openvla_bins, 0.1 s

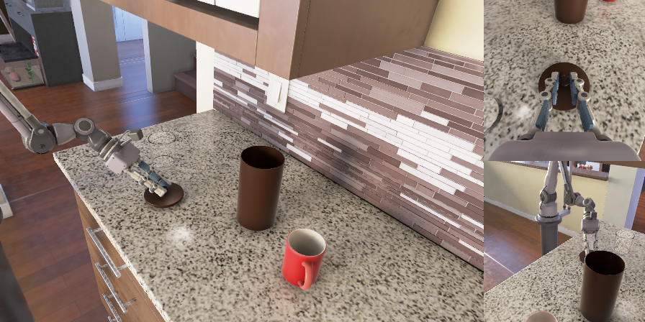R -213 66 921, 76 62 21, -19 53 -83, 19. Camera 605, 6 -84 -54

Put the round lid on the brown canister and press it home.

129 121 124 128 128 128 1
